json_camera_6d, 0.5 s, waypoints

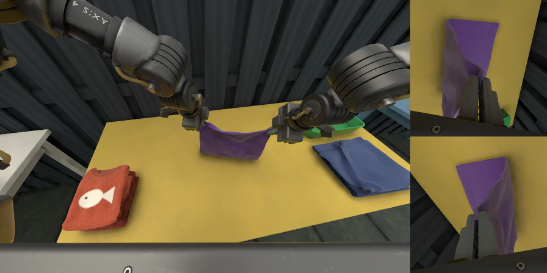R 242 -20 500, -10 19 98, -15 97 -20, 3. L -11 -53 527, 25 24 94, 15 -97 20, 4. Base. Camera 1419, 0 -65 -76
{"right": {"position": [0.242, -0.020, 0.500], "rotation": [0.984, 0.167, 0.064, -0.151, 0.967, -0.204], "gripper": 0.003}, "left": {"position": [-0.011, -0.053, 0.527], "rotation": [-0.956, -0.091, 0.278, 0.151, -0.967, 0.204], "gripper": 0.004}, "base": [0.000, 0.000, 0.000]}

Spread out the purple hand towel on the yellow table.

{"right": {"position": [0.239, -0.032, 0.509], "rotation": [0.984, 0.168, 0.064, -0.152, 0.968, -0.201], "gripper": 0.000}, "left": {"position": [-0.014, -0.064, 0.536], "rotation": [-0.957, -0.089, 0.275, 0.147, -0.969, 0.199], "gripper": 0.000}, "base": [-0.012, 0.000, -0.011]}
